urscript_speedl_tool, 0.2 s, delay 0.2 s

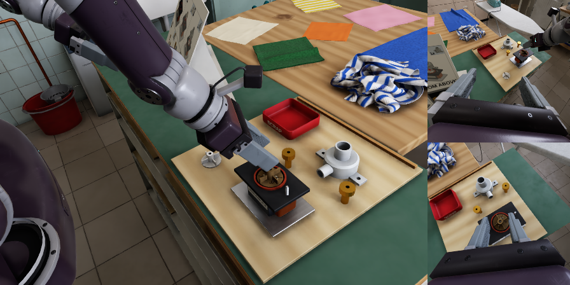R 35 369 391, 61 79 9, 15 0 -99, 42. L -214 246 604, 82 56 -14, -23 8 -97, 94. Base. Camera 1393, -9 65 76, 99 14 0

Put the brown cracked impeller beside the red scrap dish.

speedl(in_tool([-0.001, 0.001, -0.002, 0.00, 0.00, 0.00]), a=5) # right
rq_move(142) # right
speedl(in_tool([0.000, 0.000, 0.000, 0.00, 0.00, 0.00]), a=5) # left
rq_move(0) # left
set_base([0.000, 0.000, 0.00])
